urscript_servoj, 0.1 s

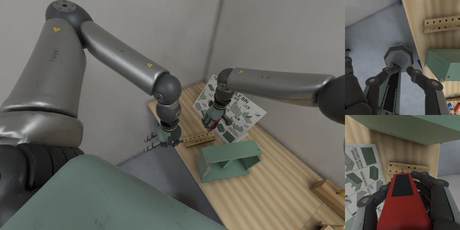R joints 101 -2 -122 70 -62 21 21, 585 13 203, -1 0 -100, -80 60 0, 36, tips 0 -26 144, 23 26 146, 0 28 145, -23 22 146. L joints 113 36 -116 139 -68 3 -50, 351 156 258, -1 0 -100, 50 -86 -1, 16, tips 0 18 145, 23 -103 129, 0 -16 147, -23 -102 129. Torso joints 854. Base. Camera 126 34 776, 57 27 -77, 43 -90 0
servoj([1.7687, -0.0339, -2.1372, 1.2274, -1.0878, 0.3752, 0.3725]) # right
rq_move(182) # right
set_thumb([0.000, -0.026, 0.144]) # right
set_index([0.023, 0.026, 0.146]) # right
set_middle([0.000, 0.028, 0.145]) # right
set_ring([-0.023, 0.022, 0.146]) # right
servoj([1.9751, 0.6300, -2.0314, 2.4304, -1.1929, 0.0567, -0.8780]) # left
rq_move(222) # left
set_thumb([0.000, 0.018, 0.145]) # left
set_index([0.023, -0.103, 0.129]) # left
set_middle([0.000, -0.016, 0.147]) # left
set_ring([-0.023, -0.102, 0.129]) # left
set_torso([0.854])
set_base([0.000, 0.000, 0.0000])

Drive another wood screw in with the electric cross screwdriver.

servoj([1.7583, -0.0410, -2.1408, 1.2162, -1.0841, 0.3721, 0.3707]) # right
rq_move(212) # right
set_thumb([0.000, 0.012, 0.124]) # right
set_index([0.023, 0.000, 0.138]) # right
set_middle([0.000, 0.016, 0.142]) # right
set_ring([-0.023, -0.001, 0.137]) # right
rq_move(223) # left
set_index([0.023, -0.102, 0.130]) # left
set_middle([0.000, -0.015, 0.147]) # left
set_ring([-0.023, -0.102, 0.130]) # left
set_base([0.000, 0.000, 0.0004])
